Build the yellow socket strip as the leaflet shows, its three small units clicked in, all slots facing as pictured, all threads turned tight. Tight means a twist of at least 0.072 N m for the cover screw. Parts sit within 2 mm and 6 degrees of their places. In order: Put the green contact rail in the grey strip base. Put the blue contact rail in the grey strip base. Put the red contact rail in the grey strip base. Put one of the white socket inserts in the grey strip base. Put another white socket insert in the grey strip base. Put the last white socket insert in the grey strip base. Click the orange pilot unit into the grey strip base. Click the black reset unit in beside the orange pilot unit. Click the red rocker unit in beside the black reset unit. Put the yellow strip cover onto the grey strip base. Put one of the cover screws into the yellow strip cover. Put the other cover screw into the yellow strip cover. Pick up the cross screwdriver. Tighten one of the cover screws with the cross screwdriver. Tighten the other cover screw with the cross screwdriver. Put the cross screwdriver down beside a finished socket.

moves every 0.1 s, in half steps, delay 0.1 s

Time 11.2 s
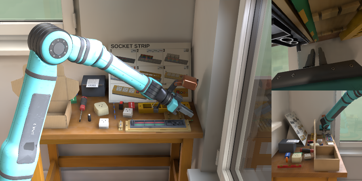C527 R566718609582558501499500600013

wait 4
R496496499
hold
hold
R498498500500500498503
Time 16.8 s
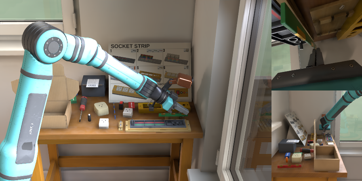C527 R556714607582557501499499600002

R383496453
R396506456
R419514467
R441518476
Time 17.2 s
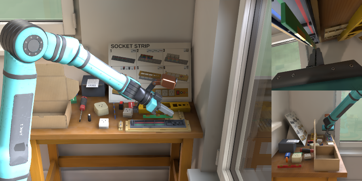C527 R540713601582557501499500600002

R466514485
hold
hold
hold
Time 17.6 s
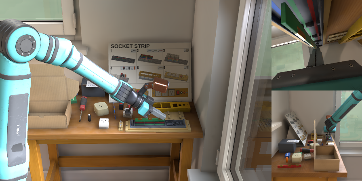C527 R533716599582557501499500600002

hold
hold
R500502498
R500506498
R500510498
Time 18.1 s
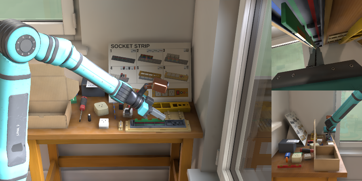C527 R533716598582557501499500600002

R500510500
R500510500
R500510500
R500510498
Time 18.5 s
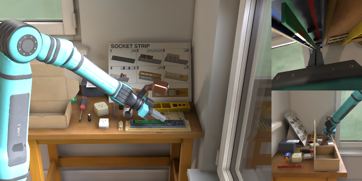C527 R533718598582557501499500600002

R498510498
hold
hold
hold
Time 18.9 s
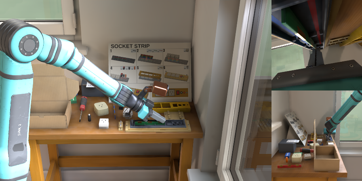C527 R533720598582557501499500600002

hold
R500498500500500500510
R500498500500500500506
hold
hold
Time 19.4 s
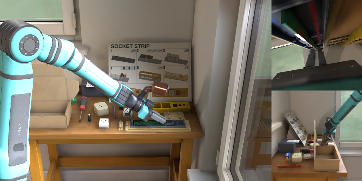C527 R533720598582557501499500600006

R498496498500500500504
hold
hold
hold
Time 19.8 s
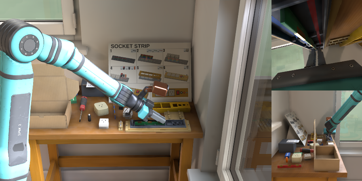C527 R533720598582557501499500600009

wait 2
R500486500
R496474501500496500500
R480458513500484500500
R461450525500468502500
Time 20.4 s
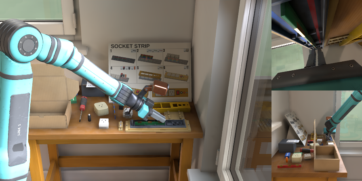C527 R533717599582557502497500600009

R437454541499450504500
R419462551497434507507
R408474558494424510500
R405482559494418510500
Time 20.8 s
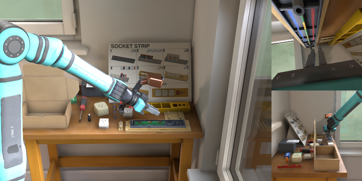C527 R523711606576560524469501595016

R403486559494416508500
R401490559495414505500
R398492558495414503500
R398496556495414503500
